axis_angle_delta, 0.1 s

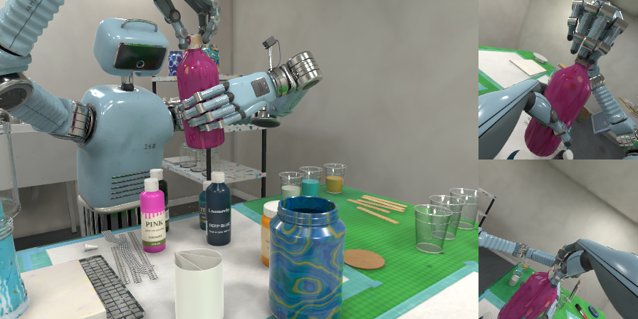R 542 -88 448, -7 35 -93, 16 93 34, 28, tips 16 70 126, 26 114 128, 6 114 127, -11 107 123, -28 110 106. L 522 -52 316, -91 -21 -36, -28 95 13, 82, tips 16 -40 129, 25 -138 128, 6 -139 127, -11 -139 122, -27 -137 106. Camera 1138 -551 354, -69 69 -19, 71 71 0

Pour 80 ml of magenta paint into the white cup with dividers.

right position: 0.1 0.0 0.1; rotation: 0.04 -0.19 0.98 9.2; gripper: 1.2; thumb: 0.1 1.4 -0.3; index: -0.2 -1.5 -0.3; middle: 0.0 -0.9 -0.2; ring: 0.0 0.0 0.0; little: 0.0 0.0 0.0
left position: 0.1 0.1 0.1; rotation: -0.04 0.20 -0.98 9.2; gripper: 6.8; thumb: 0.1 -1.2 0.1; index: -0.1 1.3 0.1; middle: 0.0 0.8 0.0; ring: 0.0 0.4 0.0; little: 0.0 0.0 0.0
